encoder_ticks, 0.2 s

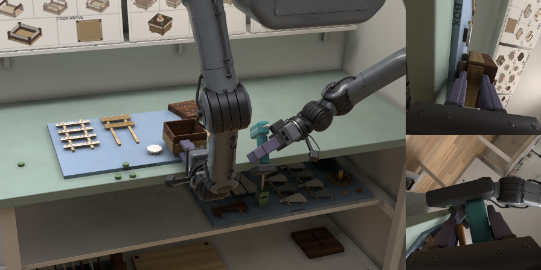R joints 3 41 -74 99 -24 11 42, 119 21 864, -13 91 -38, -78 15 61, 51. L joints -34 -3 -12 70 13 53 -88, 273 164 826, 100 0 0, 0 0 100, 27. Torso joints 665. Base. Camera -1166 676 1630, 83 -33 -44, -35 -94 4
2086,2518,1208,3170,1773,2171,2528,51,1666,2012,1915,2843,2201,2656,1045,27,665,0,0,2048

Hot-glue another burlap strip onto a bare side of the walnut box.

2086,2518,1208,3172,1773,2170,2529,50,1667,2014,1914,2843,2199,2656,1045,42,665,0,0,2048
